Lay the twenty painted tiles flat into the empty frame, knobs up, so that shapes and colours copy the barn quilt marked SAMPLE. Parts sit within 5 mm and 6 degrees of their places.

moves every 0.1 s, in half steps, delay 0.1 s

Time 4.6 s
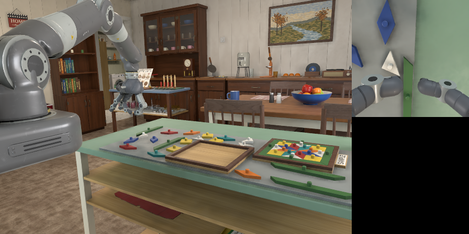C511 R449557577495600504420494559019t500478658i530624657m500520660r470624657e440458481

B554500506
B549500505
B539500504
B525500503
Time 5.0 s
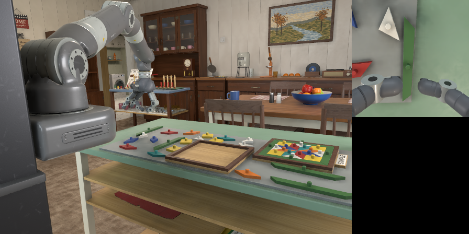C511 R460557594495600503419494558019t500478658i530625657m500520660r470625657e453458498

hold
hold
hold
hold
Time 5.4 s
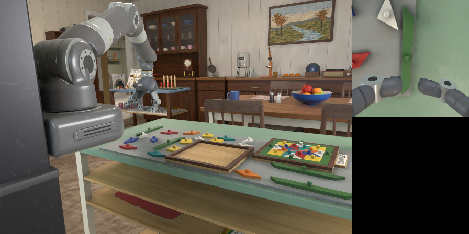C511 R460557596495600504419494558019t500478658i530625657m500520660r470625657e454458500

hold
hold
R500502500
R500512500
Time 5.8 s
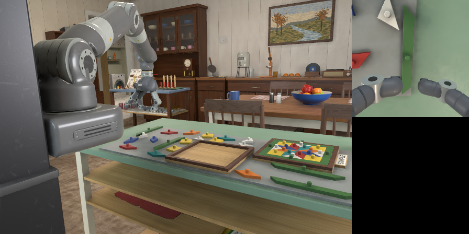C511 R461557596495600504419494558019t500478658i530625657m500520660r470625657e454458500

R500528500
R498552500
R498572500
R498566500
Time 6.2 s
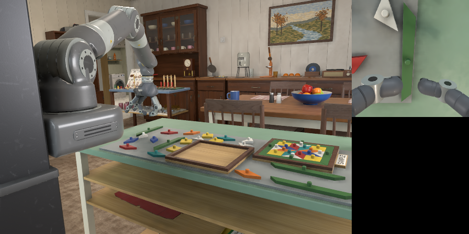C511 R461568596495600503419494558019t500478658i530625657m500520660r470625657e455463502

R498544500
R500520500
hold
hold
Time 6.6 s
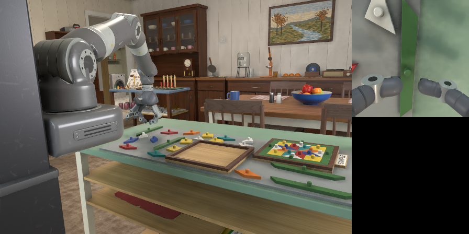C511 R460574596495600503419494558019t500478658i530625657m500520660r470625657e455466503

hold
R500514498500498500500
R500530498
R500530500
R500520502
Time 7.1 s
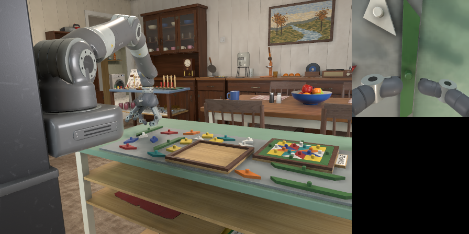C511 R460579596495600503418494557019t500478658i530625657m500520660r470625657e455469504

R500512500
R500510500
hold
hold
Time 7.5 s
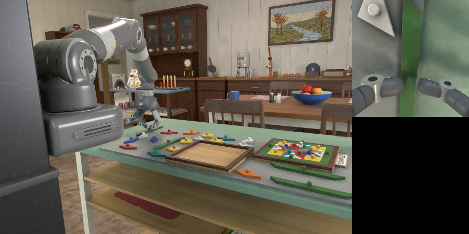C511 R460582596495600503418494557019t500478658i530625657m500520660r470625657e455471505

hold
hold
Rt500504500m500496500
Rt500505500m500495500
Rt500505500
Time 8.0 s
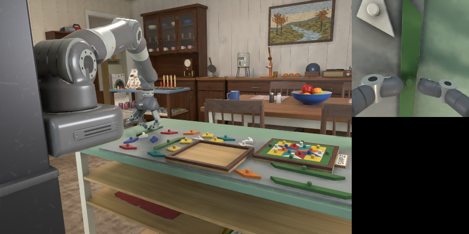C511 R460581596495600503418494557016t500479658i530625657m500518660r470625657e455470505

Rt500504500m500495500
Rt500503500m500495500
Rt500503500m500495500
Rt500499500m500499500
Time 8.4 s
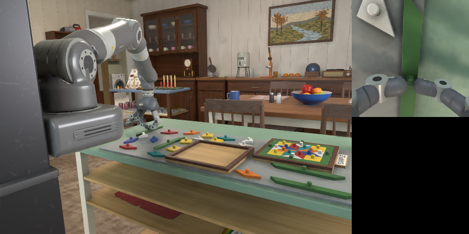C511 R460581596495600503418494557006t500484658i530625657m500513660r470625657e455470505

Rt500501498i500498502m500497498r500498502
Rt500502498i500494505m500496497r500494505
R500492498i500493506r500493506
R502480498t500503499i500493506m500496498r500493506
R502462500i500492506m500495498r500492506
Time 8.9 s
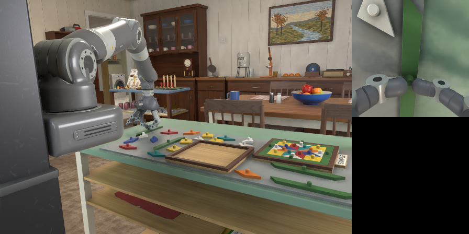C511 R460580596495600503418494557005t500484658i530619662m500512659r470619662e455469504

R500450500t500504498i500492506r500492506
R498450500m500493497
R500462498t500505498i500492505r500492505
R500480500i500493505r500493505
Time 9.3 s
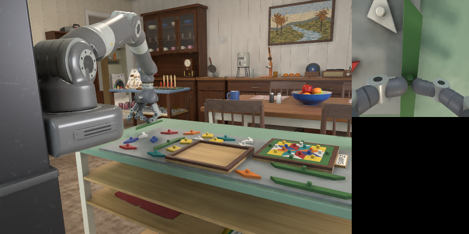C511 R460570596495600504418494557005t500484658i530611668m500512660r470611668e455463502

Ri500493504m500492496r500493504
R500500500t500505497i500494503r500494503
Ri500498501r500498501
Ri500504498r500504498
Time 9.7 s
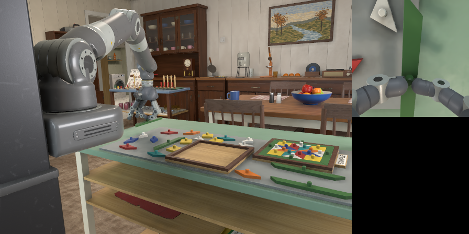C511 R460569596495600504418494557005t500484658i530602673m500512660r470602673e455463502

Ri500506497r500506497
Ri500505497r500505497
Ri500505496r500505496
Ri500505497r500505497
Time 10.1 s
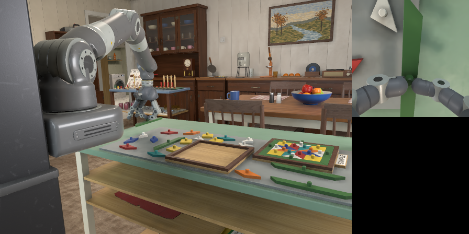C511 R460569596495600503418494557005t500484658i530609669m500512660r470609669e455463502

Ri500505496r500505496
Ri500505496r500505496
Ri500504497r500504497
hold
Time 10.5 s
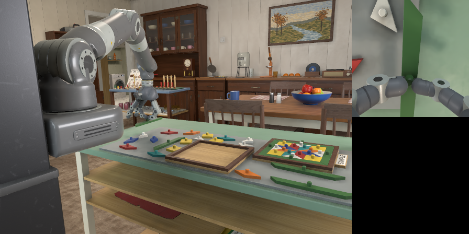C511 R460569596495600503418494557005t500484658i530615665m500512660r470615665e455463502

hold
R512500484i500509492r500509492
R525500468i500508493r500508493
R540496449i500508493r500508493
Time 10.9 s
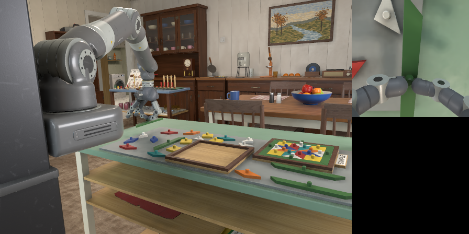C511 R463569593495600503418494557005t500484658i530622659m500512660r470622659e457460500

R550498433
R558500422500500498500
R563500417
R565498414500500498500
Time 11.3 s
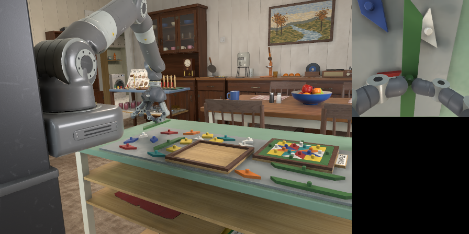C511 R475569576496600504418495557005t500484658i530626656m500512660r470626656e464447491

R565498414
R563498415
R565500416
R565500416500500498500
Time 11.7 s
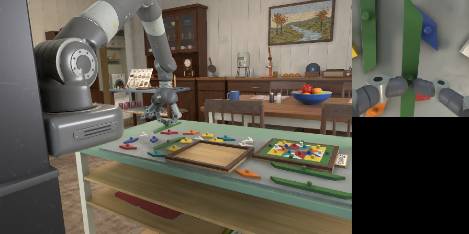C511 R490569557497600504418495557005t500484658i530626656m500512660r470626656e472437480

R565500414
R563498415
R565500414498500498500
R565500414
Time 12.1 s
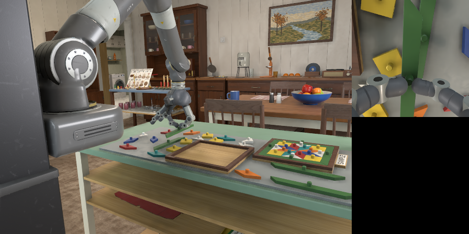C511 R504569538498600505418496557005t500484658i530626656m500512660r470626656e478431469

R563500415
R565500414500500498500
R565500414
R563500415
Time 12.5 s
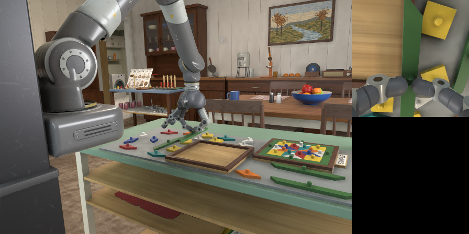C511 R518569519499600505418497557004t500484658i530626656m500512660r470626656e484427458

R565500414500502498500
R567498416
R563500415498500498500
R565500414e518496463
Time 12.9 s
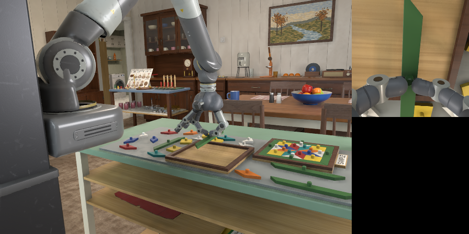C511 R532569499501600504418498557004t500484658i530626656m500512660r470626656e490425447

R563500417
R557502426500502498500
R550504435
R537506453500500498500
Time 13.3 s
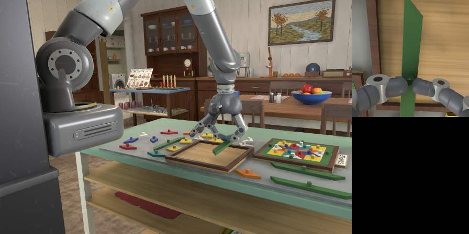C511 R545569482501600504418498558004t500484658i530626656m500512660r470626656e494425438

R523510470
R510520486
R501524496
R500516500
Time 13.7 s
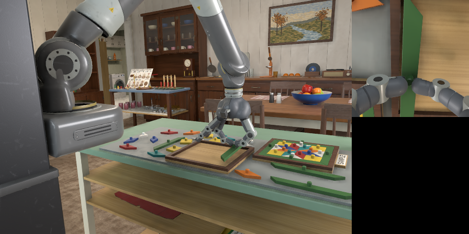C511 R548573478502600504418499557004t500484658i530626656m500512660r470626656e497428437

hold
hold
hold
R502502498
R504504497498500498500
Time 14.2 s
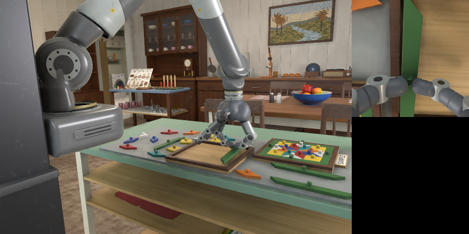C511 R548574478502600504418499557004t500484658i530626656m500512660r470626656e498428437

R504508497
R500510500
hold
R498504498
